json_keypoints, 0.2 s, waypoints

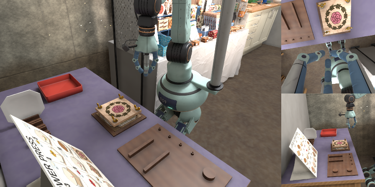R 318 90 226, 0 0 -100, -66 -75 0, 20, tips 0 -18 146, 15 9 146, -15 9 146. Base. Camera 802 572 560, -58 -61 -54, -73 68 1
{"arm": {"points": [317.6, 89.8, 346.1, 330.8, 104.4, 226.1, 304.7, 74.7, 226.2], "thumb": [0.0, -17.9, 146.4], "index": [15.4, 8.8, 146.1], "middle": [-15.5, 8.7, 146.1]}, "base": [0.0, 0.0, 0.000]}

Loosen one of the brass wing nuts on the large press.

{"arm": {"points": [317.0, 90.6, 346.0, 330.3, 105.2, 226.0, 304.0, 75.2, 226.0], "thumb": [0.0, -18.0, 146.2], "index": [15.7, 8.9, 146.2], "middle": [-15.8, 8.8, 146.2]}, "base": [44.2, -26.8, -0.013]}
